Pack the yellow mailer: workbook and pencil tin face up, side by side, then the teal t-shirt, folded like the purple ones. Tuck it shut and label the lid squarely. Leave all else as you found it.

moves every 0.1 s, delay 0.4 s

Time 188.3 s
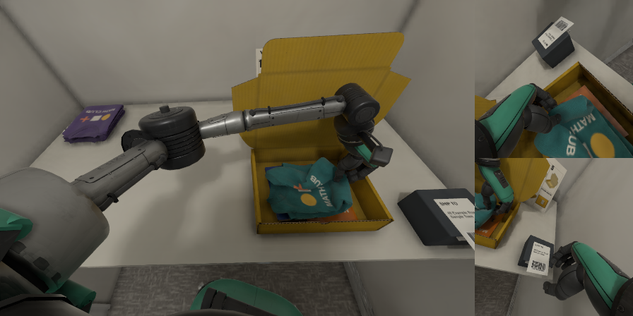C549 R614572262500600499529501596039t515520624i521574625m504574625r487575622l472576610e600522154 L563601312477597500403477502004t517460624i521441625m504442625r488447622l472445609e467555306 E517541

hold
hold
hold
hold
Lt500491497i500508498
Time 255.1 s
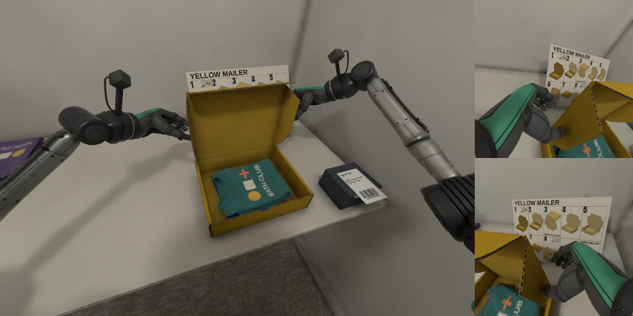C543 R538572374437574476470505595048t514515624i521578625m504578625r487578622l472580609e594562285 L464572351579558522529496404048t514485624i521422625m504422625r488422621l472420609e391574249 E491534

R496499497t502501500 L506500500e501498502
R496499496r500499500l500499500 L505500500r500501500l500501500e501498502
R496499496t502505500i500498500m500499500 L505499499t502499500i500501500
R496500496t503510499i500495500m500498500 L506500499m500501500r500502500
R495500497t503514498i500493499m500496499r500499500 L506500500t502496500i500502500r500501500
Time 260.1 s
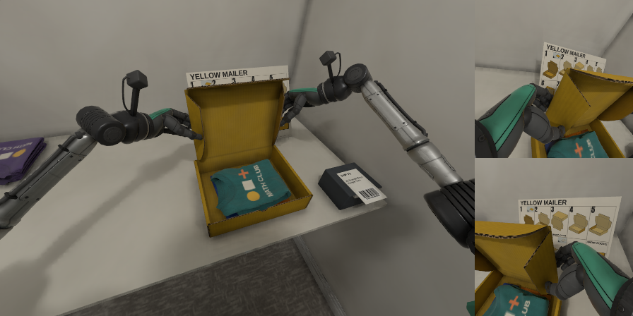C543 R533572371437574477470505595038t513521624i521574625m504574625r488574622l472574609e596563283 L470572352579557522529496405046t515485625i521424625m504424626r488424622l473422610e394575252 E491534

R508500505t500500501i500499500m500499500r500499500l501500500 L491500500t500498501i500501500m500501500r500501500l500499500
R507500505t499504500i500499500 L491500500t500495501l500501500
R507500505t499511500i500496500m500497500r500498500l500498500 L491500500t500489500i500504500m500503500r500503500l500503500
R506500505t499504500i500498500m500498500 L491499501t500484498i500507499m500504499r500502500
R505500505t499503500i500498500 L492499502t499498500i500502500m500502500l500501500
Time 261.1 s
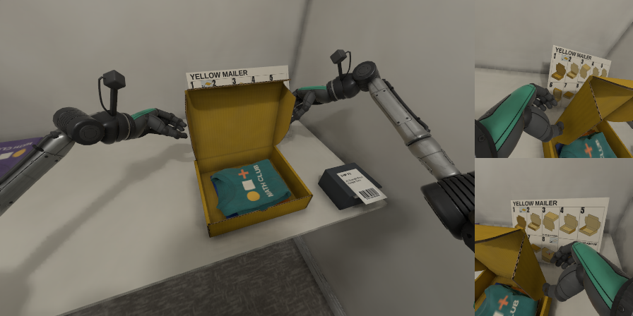C543 R541572377437574477470505595044t515517624i521576625m504576625r488577622l472580609e594561285 L461572352579557522529496405041t515481624i521425625m504424625r488423622l473420610e390573248 E491534

hold
R495499497 L504500499
R491499494t500499500i500501500m500501500l500501500 L508499498t500501500i500499500m500499500r500499500l500499500
R491500493 L509499498e501499503
R494500494r500501500 L507499499i500499500
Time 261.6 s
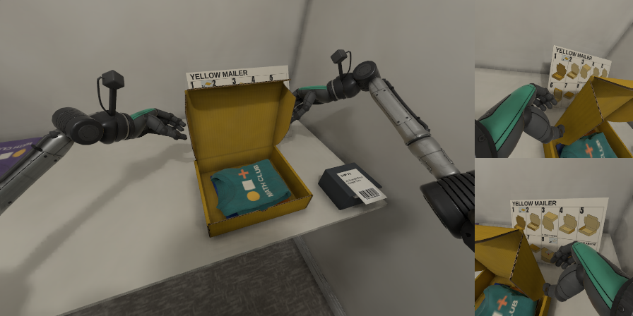C543 R541572377437574477470505595045t515517624i521577625m504576625r488577622l472579609e594561285 L461572352579557522529496405044t515483624i521424625m504424626r488423622l473421610e390574248 E491534

R495499495m500501500 L506500499t501501500m500499500
R495499496 L507500499
R494499495 L508500499
R494500495t501500500r500499500l500499500 L508499499t501500500m500501500r500501500l500501500
R494499495t501505500i500498500m500499500 L508499500t501495500i500502500m500502500
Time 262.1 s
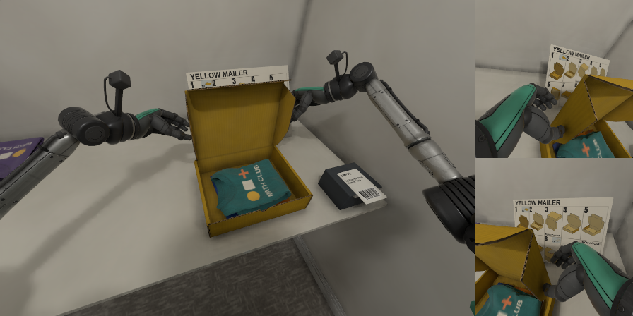C543 R537572374437574477470505595046t514516624i521577625m504577625r488578622l472580609e595562284 L464572351579557522529496405046t514483624i521423625m504423626r488422622l473420610e391574249 E491534

R494499496t502510499i500495499m500497499r500497500l500498500 L508499500t501491499i500505499m500503499r500503500l500503500
R494499496t502516497i499492499m500495499 L507499500t502485498i500508499m500504499
R493500496t502516497i499492499m500495499r500496500l500496500 L507500500i500507499m500504499r500504500l500504500
R493500496t502516496i500491499m500494499 L508500500t501486497i500508499m500506499
R493500496t502509499i500494500m500496500r500494500l500494500 L509500501t501494499i500504500m500503500r500506500l499506500
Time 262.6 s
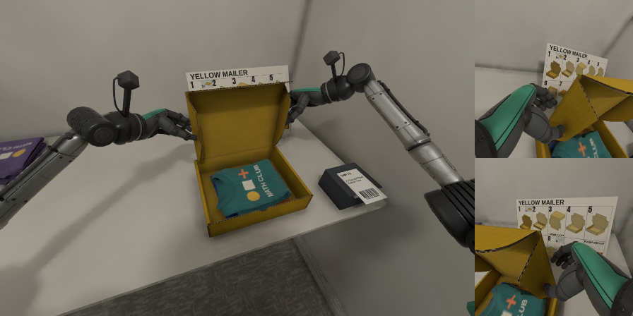C543 R534571371437574477470505595041t514520624i521576625m504577625r488577622l472579609e596563283 L468572351579557522529496404040t515480624i521425625m504424625r488423622l473421610e392575251 E491534

R493500497t502508498i500493499m500495500r500493500l500493500 L508500501t501495499i500504500
R493500498t502505499r500493500l500493500 L508500502t501496500i500506500m500504500r500505500l500505500
R492500498t502502500i500496499m500497500r500494500l500494500 L508499502t501498500r500502500l500505500
R491500498t502500501 L508500503t502497500
R491500499i500499501 L507500504r500502499
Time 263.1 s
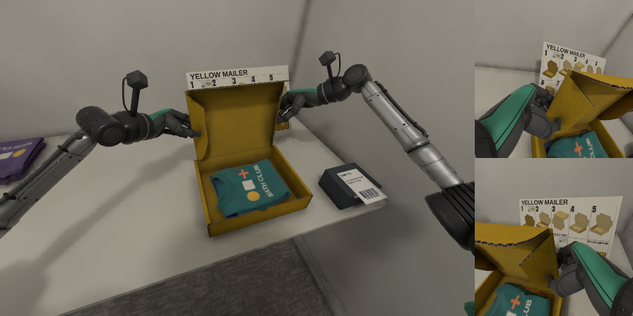C543 R531572370437574477470505595019t514534622i521567625m504569624r488570622l472572609e596564282 L472572351579557522529496405022t515467622i521431625m504429625r488430622l472428610e395575252 E491534

R491500499t503503500i500499500m500499500r500497499 L507500504t503497499i500503499
R491500499t504510497i500496499m500498500 L507500504t503495499i500503499m500502500
R491500499500500501500t504512496i500495498m500497499 L506500503t503493498i500505499
R492500500t504512496i500495498r500497499 L505500503t503491497i500506498m500503499r500501500
R493500500i500494499 L504500502t503491497
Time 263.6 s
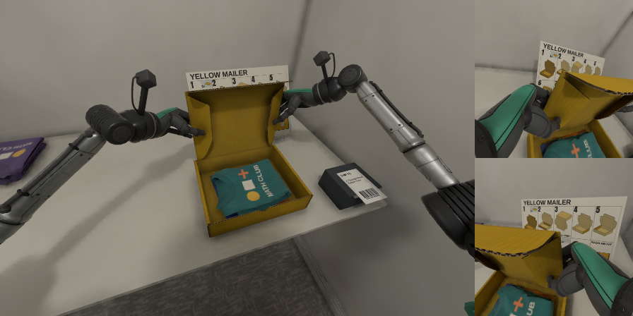C543 R527572369437575477470505595016t513534622i521564624m504566624r487565622l472566609e595564283 L475572353579557522529496405016t514465622i521435625m504433624r488433621l472433610e397576255 E491534

R494499499m500498500r501497499 L503499502501500500500i499506498
R495499499t503509497i500493499m500496500r501497499l500497500 L503499502t502492498i499508498m500504499r500501500l500504500
R496499500i500493498l500496500 L503499502
Rt503509497i500492498m500496499 Li500507499m500504500
R497499499l500497500 Lt502492498i500508498r500501500l500502500
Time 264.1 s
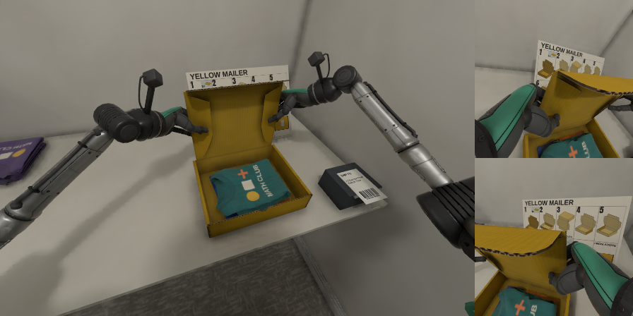C543 R525572370437574477471504595006t514541620i521561624m504563623r487563621l472566609e594565284 L477572354579557522529496405007t516459620i521438623m504436623r488434621l472433610e399576256 E491534

Rt503507498i500494499m500497500 Lm500503500l500502500
Rt503506499r500499500 L503500500m500503499l500502500
Rt503504499i500495499m500498500l501499500 Lt502494498i500507498l500502500
Rt503503500i500496499l501498500 Lt502497499i500506499
Rt503500501i500498500m500499500r500501500 Lt502498500i500504499m500502500
Rt503498501i500499500 Lt502499500m500501500
Rt503497501i500501500m501500500 Lt501500501i501502500r500499501
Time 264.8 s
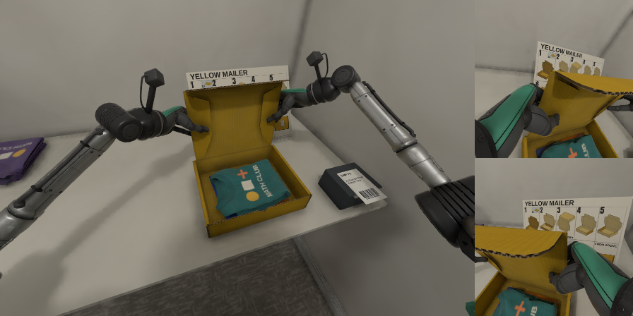C543 R524572370437574477471504596004t513541621i521559624m504561624r488562621l472561609e593565284 L477572355579558522530496405005t515459621i520440624m504439624r488435621l472439610e399576257 E491534

Rt502497501i500501500m500501500 Lt501501500i501501500l500501500
Rt501498501r500501500 Lt501501500
Rt500499501m500501501 Lt500502501i500501500l500502500
Rt500499500i500501500 Li500500501r500501500
Rr500501501
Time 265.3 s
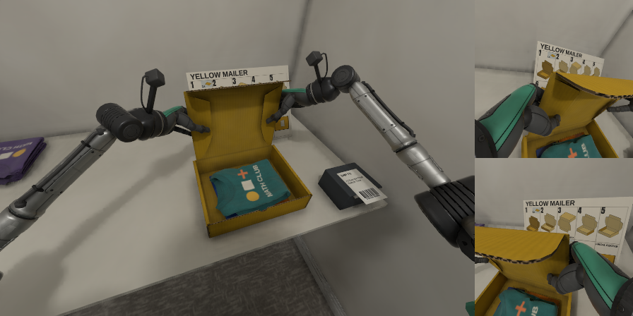C543 R524572370437574477470504595010t515535623i521560625m504561624r488563621l473559610e593565284 L477572355579557522530496405008t515463623i521440624m504439624r488434622l472439610e399576257 E491534

Lt501500500m500500501
Rt501501500 Lt501499500
Rt501502500r500499500 Lt501500500
Rt501504499i500499500
Rt501503499i500500501l500501500 L500500500l500501500
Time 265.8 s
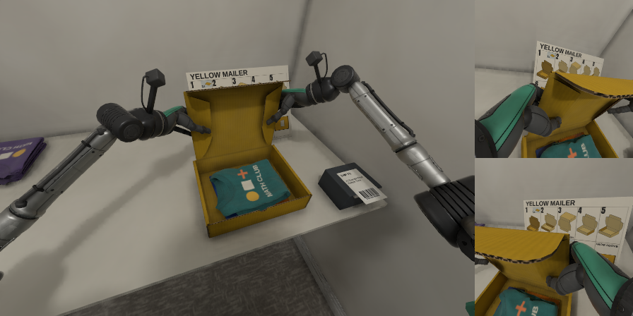C543 R524572370437574477470504595015t514532624i521561625m504562625r488564622l473559610e593565284 L478572355579557522529497404012t515466624i521439625m504439625r488435622l472440610e399576257 E491534

R501500501t501501500i500501501l500502500 Lt500499500i500499500l500499500
R503500501t501493500i500507500m500506500r500505500l498509500 L498500499t500501500m500499500r500499500
R506500500t501498500i500503500m500502500r500501500l500506500 L496500496t500499500i500501500m500500499r500499500l500501500
R508500499t500494500i500506500m500506500r500505500l501508500 L494500494t500500499i500500499m500500499l500500499
R509499499t500499500i500502500m500501500r500501500l501503500 L493500494r500499500l500500499
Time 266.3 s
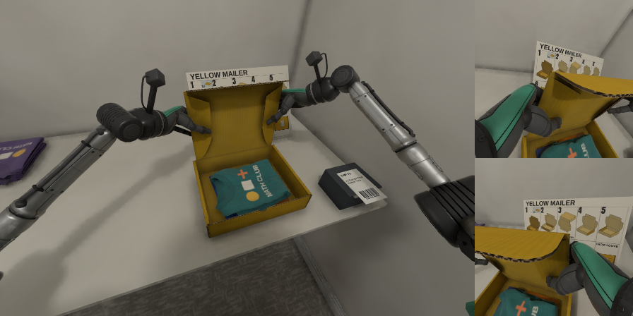C543 R524572370437574477470505595015t514532624i521561625m504562625r488563622l473560610e593565284 L477572355579557522529497404014t515467624i521439626m504438625r488435622l472439610e399576257 E491534

R509499500t500493500i500506500m500507500r500506499l500508500e506496497 L491499495t500505499i500493499m500493500r500494500l500493499
R510500501t501498500i500502500m500504500r500502499l500502500 L491499496t500504500i500493500m500494500r500496500l500491500
R510500501t501493499i500505500m500507499r500506500l500506500 L491499496t501507500i500492500m500491500r500493500l500488500
R510500502t501497500i500502500m500502499r500501500l500502500 L490500497i500498500m500497500r500497500l500494500
R510499503t501491499i500507499m500506499r500506500l500507500 L489500497t501509499i500495500m500494500r500493500l500493500
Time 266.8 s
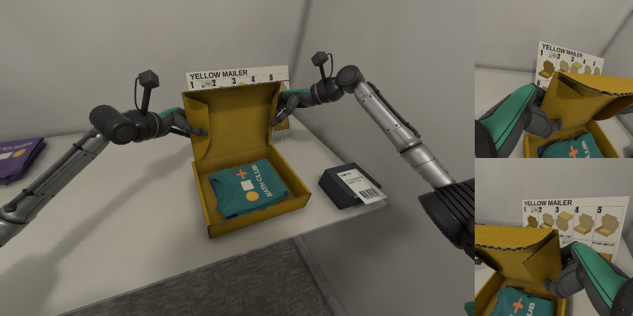C543 R528572370437574477470504595033t514522625i521570625m504571626r488570621l472572610e595564283 L474572353579557522529496405024t514473624i521434625m504434625r488431622l472435609e397576254 E491534

R510499503t500498500i500504500m500501500r500502500l500503499 L490500497t501505500i500499500m500498500r500497500l500498500
R509499504t500496500i500506500m500505500r500507500l500507499 L490500498t501510499i500493500m500494500r500492500l500493500
R509500504t500500501i500502500m500502500r500503500l500504500 L490500498t501505500i500497500m500498500r500497500l500497500
R509500505t500499500i500502500m500503500r500504500l500504500 L490499499t500507500i500494500m500495500r500495500l500495500
R509500505t500501500i500499500m500499500r500501500l501500500 L490499499t500499501i500498500m500498500r500501500l500498500
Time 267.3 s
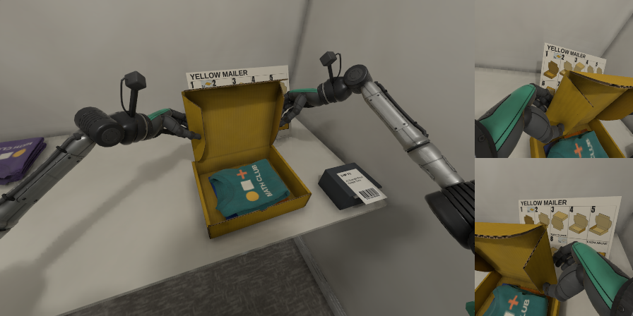C543 R533572371437574477470504595047t515515624i521577625m504577625r488576621l472577610e596563283 L469572351579557522530496405042t515483624i521427625m504426625r488424622l472424609e393575251 E491534

R508499505m500499500l500499500 L490500500t499497501
R508500506t500502500r500499500l500499500 L490500500i500501500m500501500r500501500
R507500506t500503500i500499500r500497500l500498500 L490500501m500501500r500502500l500502500
R506500506t500508500i500497500m500499500 L491500501t500492499i499504500m500502500r500502500e495495498
R504500504t499500500i500499500m500501500 L494500501t500497500i500501500
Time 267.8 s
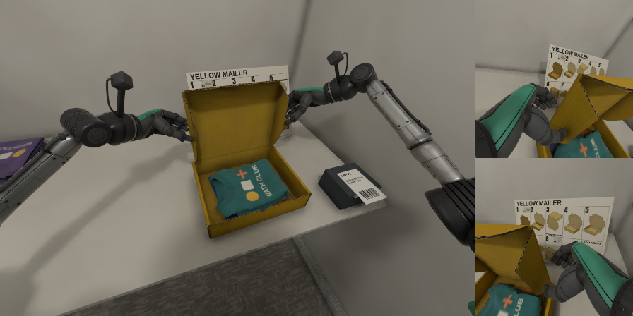C543 R538572374437574477470504595049t515515624i521578625m504579625r488580621l473581609e595562284 L464572351579557522529497404052t515488624i521422625m504421625r488420622l472419609e391574248 E491534

R502500502t500499500m500499500r499500500 Lt500493499i500503500m500502500
Rt500497500m500499500r499500500 Lt500501500i500499500m500501500
Rr500501500
Rr501500500
R500497500 L500496500m500499500
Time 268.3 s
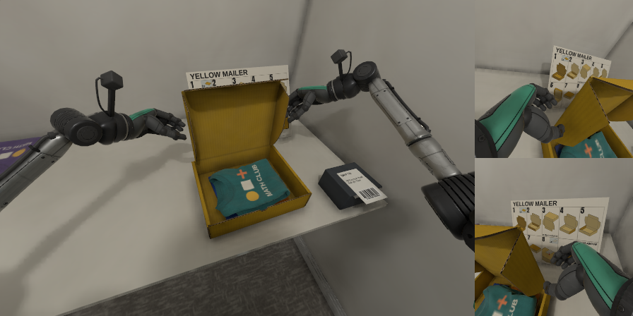C543 R541572376437574477470504595044t515518624i521577625m504578625r488577621l473579609e594561285 L460572351579557522529496404043t515482624i521424625m504423625r488423622l472421609e389573247 E491534

R500490499e496495499 L500490499e505497499
R500482499501500500500e492488499 L500483499e508492498
R500476498e491481499 L500477499e509485497
R500475498e490479499 L500475498e509483498
R500473499e490477500 L500473499e508482499
R499478500e492478499 L500477500500500500500e507482498
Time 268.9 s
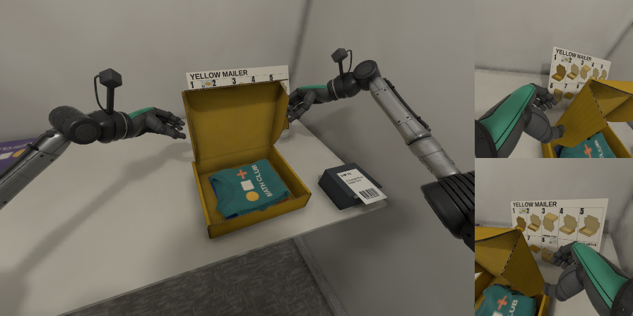C542 R540571378437574478470504595045t515517624i521577625m504577625r488577621l473579609e592562286 L460571352579557522529497405044t515483624i521423625m504423625r488423622l472421609e390574248 E491534

R499481500e493478499 L501480501e506482498
R500480500e493478499 L500481500e506482498
R500480500e493478499 L500480500e506482498
R500480500e493478499 L500480500e506482498
R500481500e494478499 L500480500e505481498
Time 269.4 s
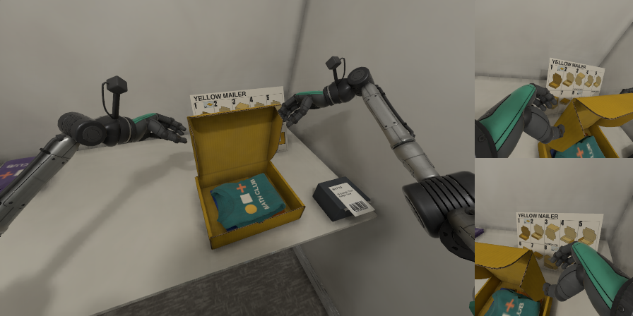C540 R540571382437574478470503595045t515517624i521577625m504577625r488577621l473579609e587562291 L459571357579557522529497404044t515483624i521423625m504423625r488423622l472421609e394577252 E491534

R500481500e494478499 L500481500e505481498
R500482500e494478499 L500481500e506482498
R500481500e493478499 L500481500e506482498
R500480500499500499500e493477500 L500480500e506482499
R500482500e493479500 L500482500e507484499
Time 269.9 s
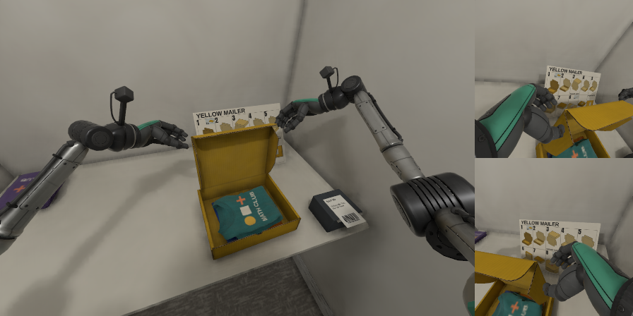C537 R539573387437574478470503595045t515517624i521577625m504577625r488577621l473579609e583563295 L459573361579557522529497404044t515483624i521423625m504423625r488423622l472421609e396579256 E491534

R499488500e493483499 L500488500e507486497
R500495500e494491499 Le507493498
R500499500
L500502500499500500500
hold
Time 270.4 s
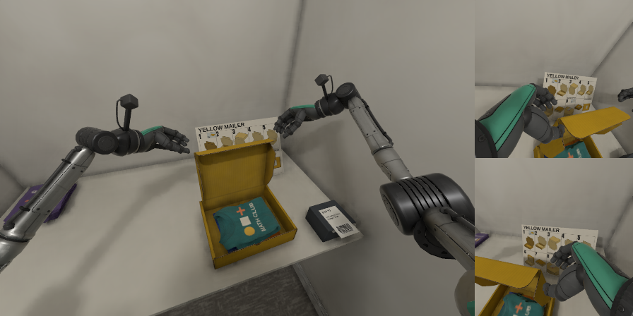C536 R539575390437574477470504595045t515517624i521577625m504577625r488577621l473579609e579564298 L458575365579557522529497404044t515483624i521423625m504423625r488423622l472421609e399583258 E491534

hold
R497497497502500498500t500498500i500501500m500501500r500501500l500501500 L499498498500501501500m500501500
R492495494504500495500t500497500i500503500m500503500r500503500l500503500 L498498497500501502500m500499500r500501500l500501500
R487494491505500492500t500496500i500504500m500504500r500504500l500504500 L496499496500502504500t500495500i500502500m500501500
R484494489506500491500i500503500m500502500 L494500494500503505500t500499500i500501500m500501500r500501500l500501500
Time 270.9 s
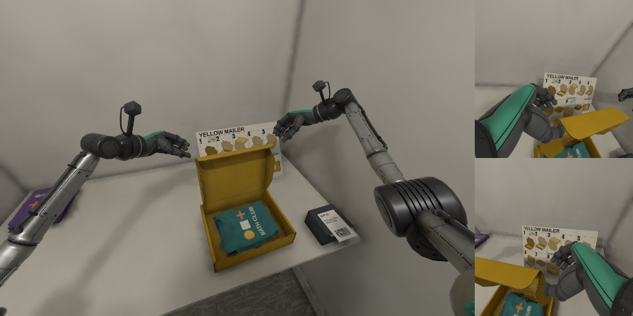C536 R539577390437574477470504595045t515517624i521577625m504577625r488577621l473579609e578566298 L458577365579557522529496405044t515483624i521423625m504423625r488423622l472421609e400585258 E491534

R482495488507500490500t500495500i500504500m500504500r500505500l500504500 L493501492500504505500t500497500i500501500
R481495487508500489500t500497500i500502500m500502500r500502500l500502500 L493501490500504505500t500501500m500501500r500501500l500501500
R481496487508500489500t500494500i500506500m500506500r500506500l500505500 L493502488500503505500
R481496488508500490500t500498500i500502500m500502500r500502500l500502500 L493503487500503505500i500501500m500501500r500501500l500501500
R480497489507500490500t500493500i500507500m500507500r500507500l501503500 L492504486500504505500t500496500
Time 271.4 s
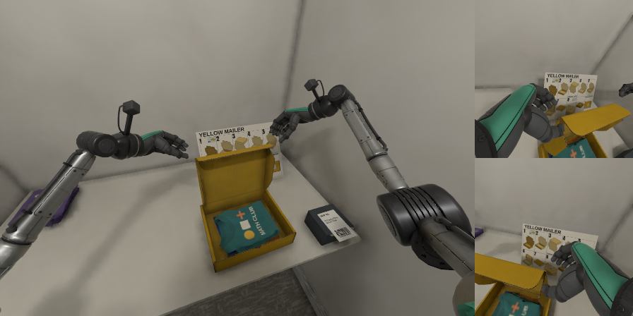C536 R533575387447583484471500596052t515513624i521581625m504581625r488581621l473583609e580570295 L456577363576562519526498403041t515480624i521425625m504424625r488423622l473422609e398583257 E491534

R480498489507500489500t500498500i500502500m500502500r500502500l500501500 L492504486499504505500t500499500m500501500r500501500l500501500
R479499489506500490500t500493500i500506500m500506500r500506500l500506498 L491506484499504505500t500497500i500501500r500501500l500501500
R479500489506500492500t500498500i500502500m500502500r500502500l500503499 L491508482500505506500t500494499i500504500m500502500r500502500l500502500
R477501488505500493500t500494500i500506500m500506500r500506500l500506498 L490511479500505507500t500499500i500500501m500500501
R476502488505500493500t500498500i500502500m500502500r500502500l500503499 L490514476499505507500t500496500i500502500m500501500
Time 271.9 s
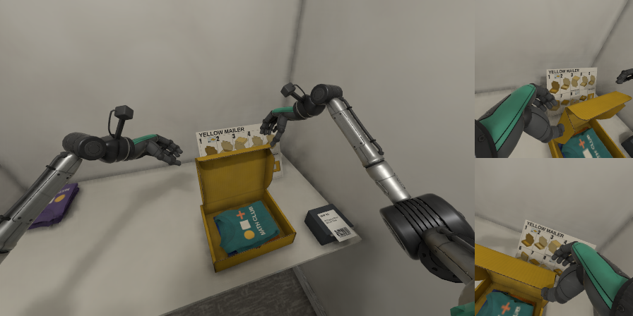C536 R523575380467594498471492595067t515506624i521588625m504588625r488589622l473589609e581573293 L451580356570570514519500402038t515479624i521425625m504425625r488425622l473423609e393582252 E491534

R477503489505500493500t500495500i500505500m500505500r500505500l500505498 L489516474499504506500t500503501i501500500m500501500
R479504490505500493500t500497500i500502500m500503500r500502500l500503499 L490517474500504506500i500501500m500501500r500501500l500501500
R480504491504500493500t500495500i500505500m500505500r500505500l500504498 L490518474500505506500m500501500
R482504491504500493500t500498500i500502500m500503500r500503500 L491519474499505506500t500501500i500501500m500502500r500501500l500501500
R485506493504500493500t500496500i500504500m500504500r500505500l500503498 L491520474499504506500i500501500r500501500l500501500
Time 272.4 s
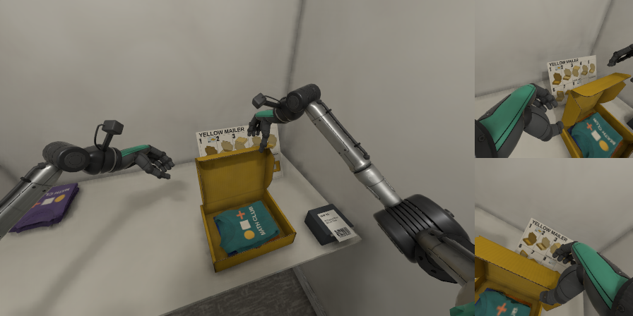C536 R511576375481598508470486594078t515500624i521594626m504593625r488594622l473595607e578575293 L446587344563578508511501401033t515475624i521428625m504427625r488426622l473424609e386580242 E491534

R487507494504500494500r500503500 L492520474499504506500t500499500m499500500r500501500l500501500
R490508495503499496500 L493520475500504506500i500501500m500501500
R493510496i500501500m500502500r500501500l500499501 L493520475500504506500r500501500l500501500
R494514497t500499500m500501500l500499501 L493520475500505506500i500501500
R495515497m500501500l500500501 L494521475499505505500t500499500r500501500l500501500
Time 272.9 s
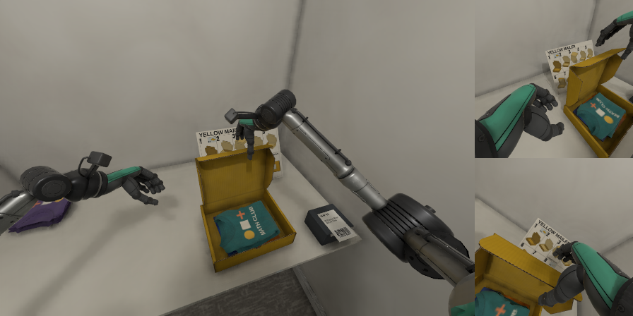C536 R503579371492599515469483594089t515495624i521599626m504599625r488600622l473599605e574575295 L441597331555584504504501400034t515478625i521428626m504429625r488428622l473426609e380575228 E491534

R496518497l500502499 L495522475499504505500i500501500m500501500
R496519497 L496522475499504506500t500498500m499500500r500501500l500501500
R497519498 L496520478500503506500t500499500m500501500
R499517499r500501500 L496518481500503504500
R500513500 L498514485499503503500
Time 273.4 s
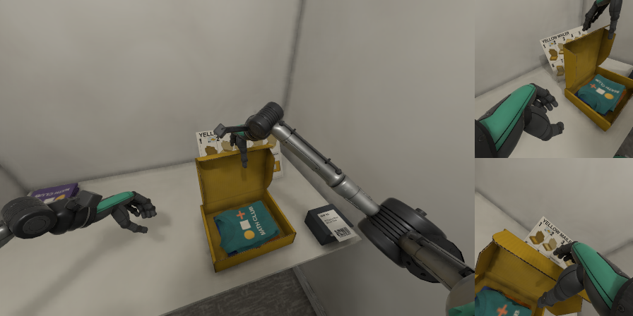C536 R500585370494598517468482593093t514492624i521601625m504601625r488601622l472599605e573579293 L437608318546589499496501400032t515477625i521430626m504429625r488429622l473427609e374566217 E491534

R500509500 L499509490499502502500
R500504500 L499504495
hold
L500500500
hold
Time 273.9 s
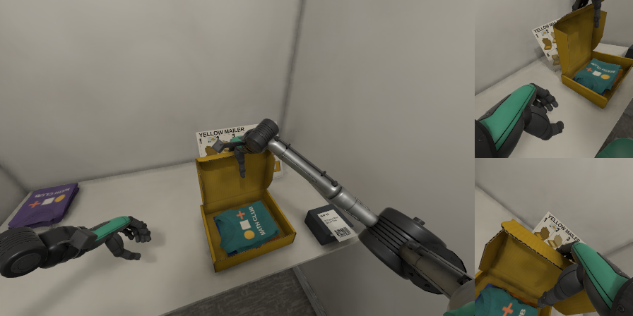C536 R499594369494598516468483593093t514492624i521601625m504601625r488602622l472601604e574582290 L435618308538592497490500400030t515476625i521430626m504430625r488430622l473427609e372557213 E491534

hold
hold
hold
hold
hold
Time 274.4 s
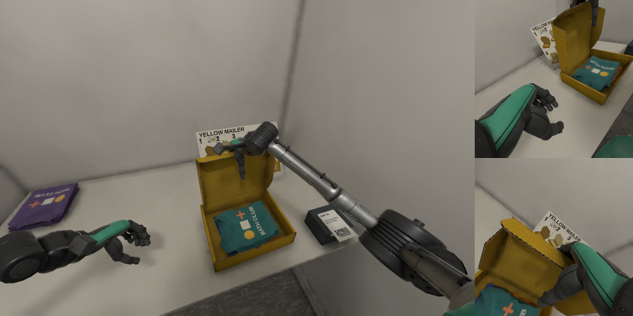C536 R499595369494598517468482593093t514492624i521601625m504601625r488602622l472601604e574582290 L435619307538593496490500400030t515476625i521430626m504431625r488430622l473427609e372557213 E491534

R500499500
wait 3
E498508
E494527
E490549
E488558
E491546
hold
hold
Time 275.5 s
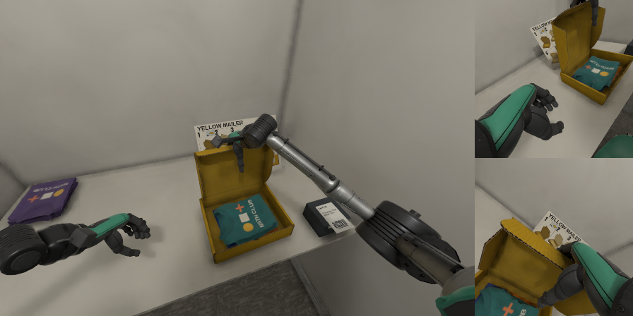C541 R496593370494598516466482592093t514492624i521601625m504601625r488602622l472601604e572580293 L433616306538593497492500400030t515476625i521430626m504431625r488430622l473427609e372554211 E490539

hold
hold
hold
hold
R502500495t501499500i500501500m500502500r500501500
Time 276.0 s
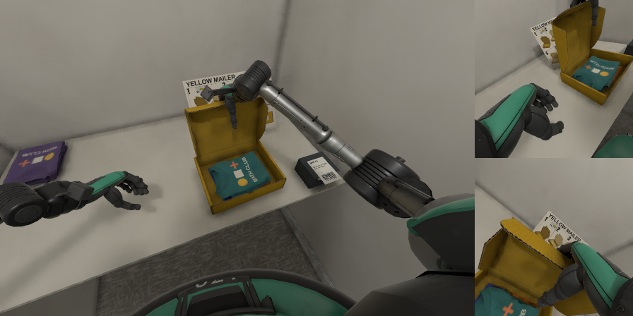C550 R491589371493598516463482591093t514492624i521601625m504601625r488602622l472601604e570576297 L430613306538593498496500400030t515476625i521430626m504431625r488430622l473427609e373551208 E489549

R504499490499500500500
R505499487498500499500m500501500e508498498
R506499486497500499500
R506499485497500499500
R506500485496500498500i499500500
R506500485496500498500
R506501486496500498500
